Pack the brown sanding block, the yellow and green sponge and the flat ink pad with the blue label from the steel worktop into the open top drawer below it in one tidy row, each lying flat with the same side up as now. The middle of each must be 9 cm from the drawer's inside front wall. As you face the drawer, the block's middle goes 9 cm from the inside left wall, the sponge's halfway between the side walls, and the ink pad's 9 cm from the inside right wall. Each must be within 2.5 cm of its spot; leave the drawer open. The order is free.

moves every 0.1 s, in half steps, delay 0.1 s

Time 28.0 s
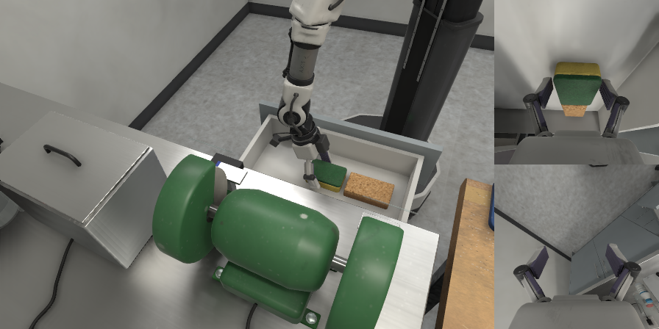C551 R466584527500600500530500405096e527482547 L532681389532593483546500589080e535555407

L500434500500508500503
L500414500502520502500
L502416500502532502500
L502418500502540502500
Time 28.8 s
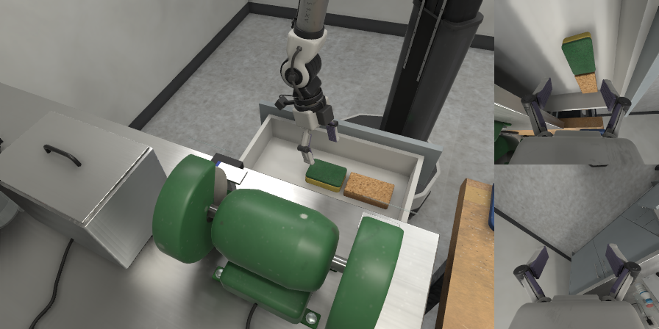C551 R466584527500600500530500405096e527482547 L530656389521595476574501568083e540528407

L467434493502542500505
L455442491502542502500
L445452489504540501500
L437464487504540501500
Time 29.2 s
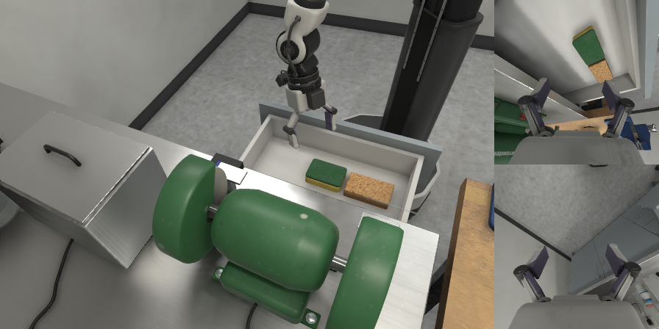C551 R466584527500600500530500405096e527482547 L523642387513595473590500543088e544516409

L431472488504540501500
L429482488504542503500
L429490488504542503504
L428496485504542501500
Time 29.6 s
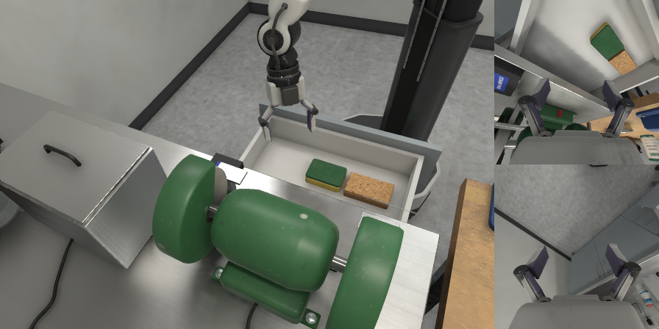C551 R466584527500600500530500405096e527482547 L509637385505596473599500517088e544515411

L428500485504542501500
L427502487504542501500
L427502487504542501500
L427502487504542501500
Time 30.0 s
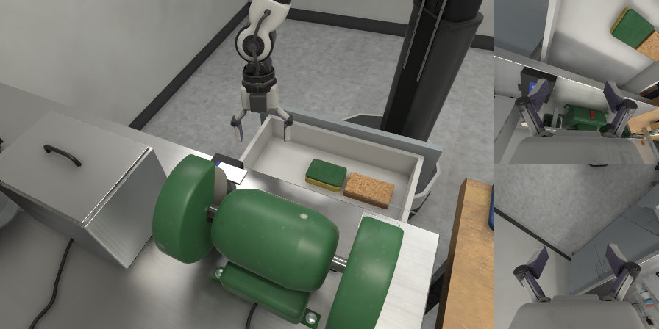C551 R466584527500600500530500405096e527482547 L494637382498597476599499488092e541520411

L431502488504542501503
L439502490504536501500
L453500492502528500500
L473500494500518502500
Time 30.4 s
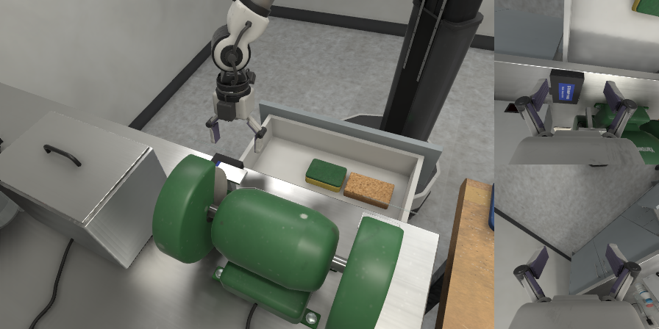C551 R466584527500600500530500405096e527482547 L478637379492598481591500459092e537531410

L492498498500508502500
hold
hold
hold
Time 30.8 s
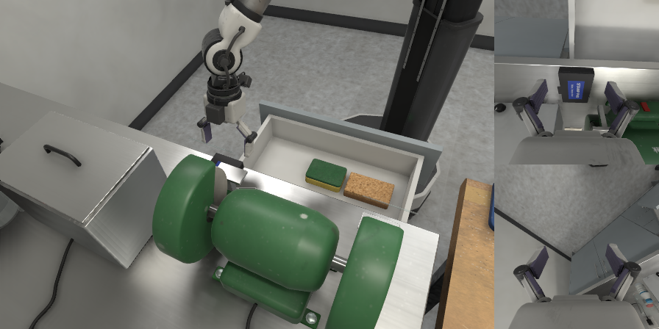C551 R466584527500600500530500405096e527482547 L476637378490598482589500454095e537532410

hold
hold
L498514491
L491530482
L489540475
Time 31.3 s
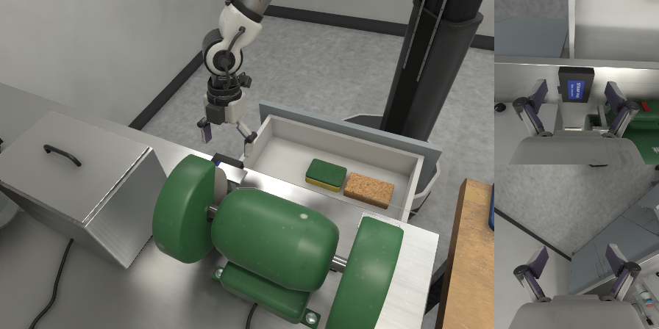C551 R466584528500600500530500405096e527482547 L476638378490598482589500454095e537533410

L489538475
L492532480
L497524485
L499512494
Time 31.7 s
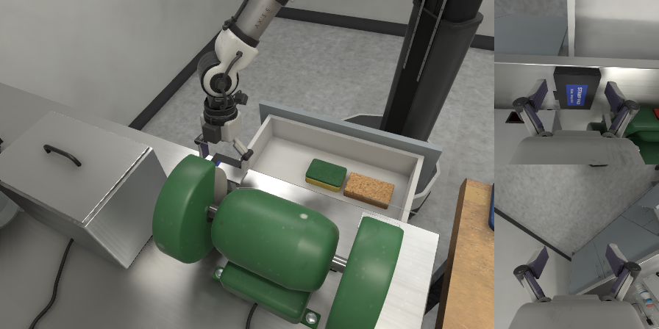C551 R466584527500600500530500405096e527482547 L473646373491598482589500454095e536544407

hold
hold
L502496502500500500460
L502496500500500500460
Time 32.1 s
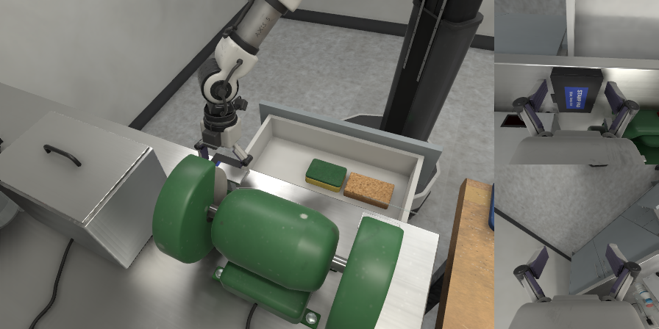C551 R466584527500600500530500405096e527482547 L473648372490598482589500454095e536546407

L504498501500500500460
L504500501500500500460
L504498503500500500490
L503488505500500500490
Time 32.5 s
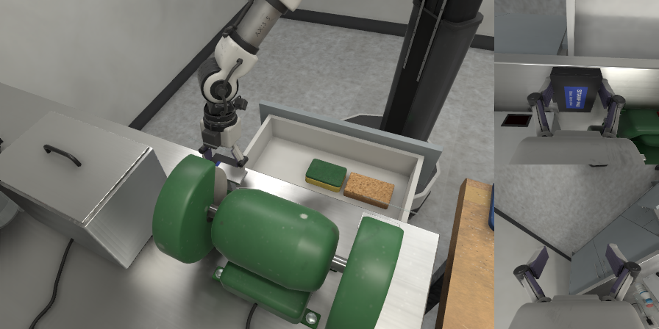C551 R466584527500600500530500405096e527482547 L472648372490598482589500454073e536546407

L506478509500500500490
L509466516
L517462526
L519460528
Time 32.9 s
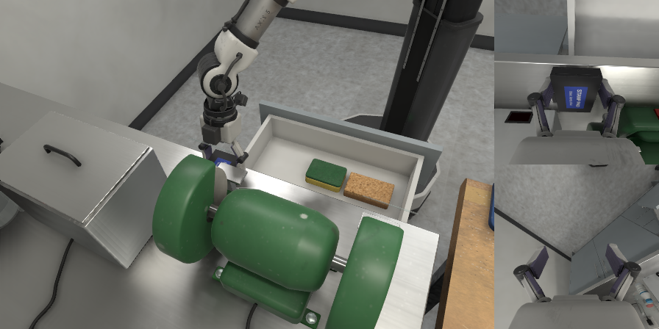C551 R466584527500600500530500405096e527482547 L473644374490598482589500454073e536539408

L517466528
L511478518
hold
hold
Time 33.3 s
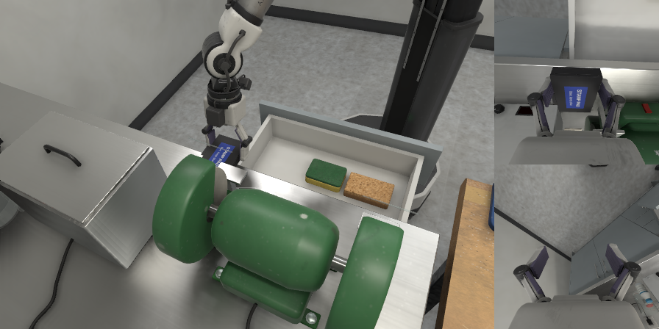C551 R466584528500600500530500405096e527482547 L476638378490598482589500454073e537533410

hold
hold
L518496504500488500500
L533494507500478502500
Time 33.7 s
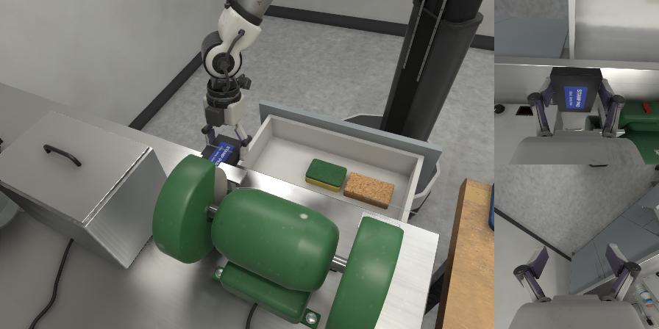C551 R466584527500600500530500405096e527482547 L476638378491598482589500454073e537532410

L547494512498468502500
L552494517500464500500
L552498525500460498500
L550502533500458498500
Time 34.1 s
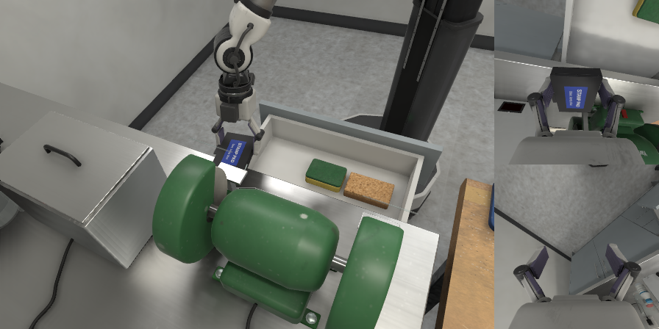C551 R466584527500600500530500405096e527482547 L485638380494598480597501475073e539526411

L547506540500458498500
L542508545500458500500
L537510548500458500500
L535514550500456500500
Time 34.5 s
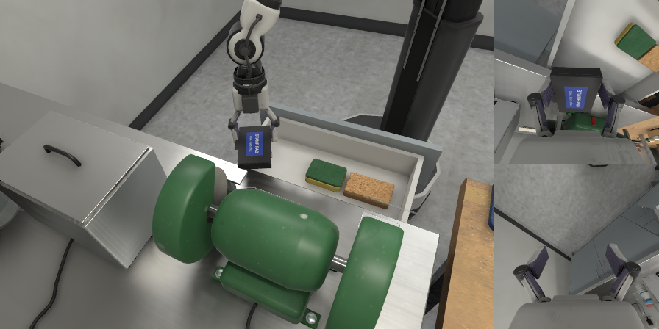C551 R466584527500600500530500405096e527482547 L493640388500598479600501504073e538522416

L531520547500456500500
L528526544500458500500
L526534540502458500500
L521540535502458500500
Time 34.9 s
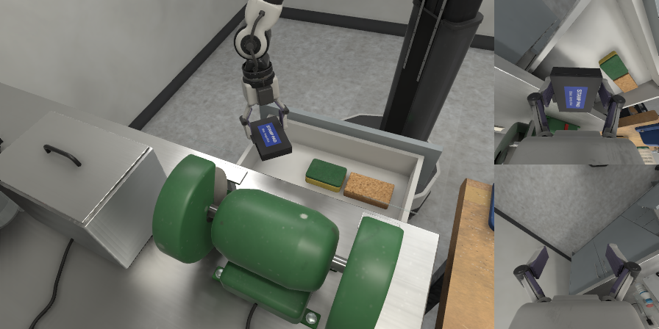C551 R466584528500600500530500405096e527482547 L498643396506598480595501531073e536523420

L519548528500458500500
L514552521500460500500
L513554515500458500500
L510554512500458500500
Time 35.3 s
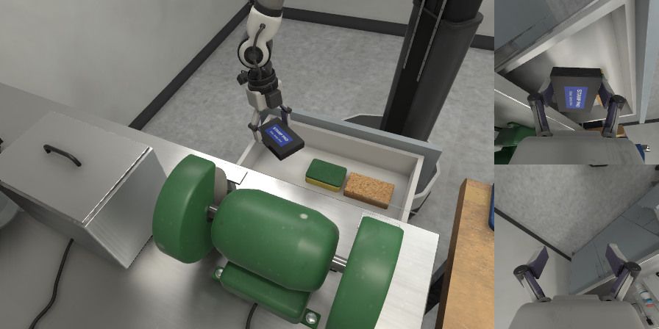C551 R466584528500600500530500405096e527482547 L502654403512598483580500560073e532533423

L507556507500458500500
L505558505500460502500
L504560503500460502500
L504562503500464502500
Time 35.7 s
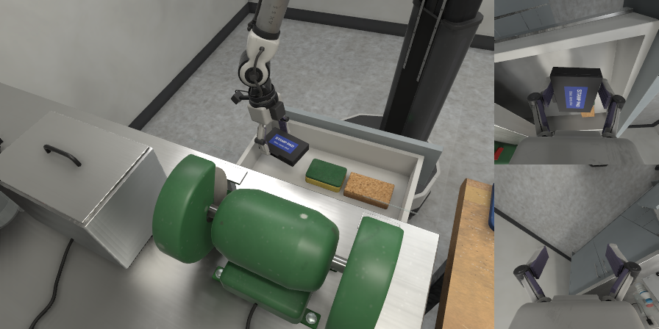C551 R466584528500600500530500405096e527482547 L503666404517598487560500580073e531545421

L504566501500476500500
L502564500500488502500
L502554500500494502500
L502538500500498502518
